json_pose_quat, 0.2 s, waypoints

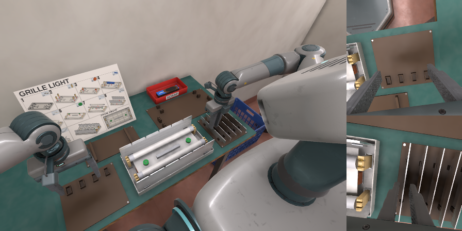R 431 -258 59, 0 0 -100, 3 -100 0, 22. L 395 344 166, 0 0 -100, -3 100 0, 100. Base. Camera 54 221 734, 57 -37 -73, -51 -86 3
{"right": {"position": [0.431, -0.258, 0.059], "rotation": [0.001, -1.000, -0.013, 0.001], "gripper": 0.022}, "left": {"position": [0.395, 0.344, 0.166], "rotation": [0.001, 0.015, -1.000, 0.001], "gripper": 0.100}, "base": [0.000, 0.000, 0.000]}

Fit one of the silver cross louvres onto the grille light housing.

{"right": {"position": [0.430, -0.258, 0.051]}}
